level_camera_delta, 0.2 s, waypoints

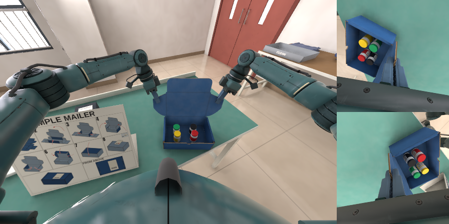R 249 378 445, -32 94 -10, -21 -17 -96, 2. L -54 377 449, 32 94 -10, -18 17 97, 2. Base. Head 0 46. Camera 565, 0 72 70, 100 0 0

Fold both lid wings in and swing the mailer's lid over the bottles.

R495498485503533495498 L505498484504467505498 B500500500
